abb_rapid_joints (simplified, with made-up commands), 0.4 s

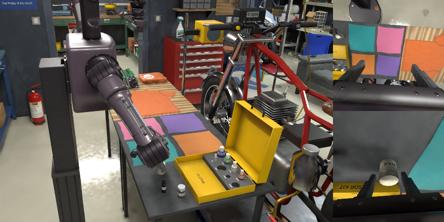R joints 31 41 -92 112 -12 -66 93, 330 -56 48, 42 7 -90, -17 99 0, 59. L joints 16 144 0 113 -84 55 108, 327 408 555, 0 0 -100, 0 100 0, 110. Torso joints 891. Base. Camera -23 -1205 897, 28 86 -42, 95 -30 2
T_ROB_R: MoveAbsJ [30.7,40.7,-91.6,112.0,-11.5,-66.5,93.2], v10, fine, tool0;
T_ROB_R: g_MoveTo 58.8;
T_ROB_L: MoveAbsJ [15.6,143.6,-0.2,113.1,-84.1,54.9,108.2], v10, fine, tool0;
T_ROB_L: g_MoveTo 110.0;
Set_torso [890.5];
Set_base [0.0,0.0,0.0];

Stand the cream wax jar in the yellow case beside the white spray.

T_ROB_R: MoveAbsJ [31.0,40.5,-92.1,111.2,-11.1,-65.8,93.1], v20, fine, tool0;
T_ROB_R: g_MoveTo 50.8;
T_ROB_L: MoveAbsJ [15.6,143.6,-0.2,113.1,-84.0,54.9,108.2], v10, fine, tool0;
Set_base [-0.1,-0.1,0.0];
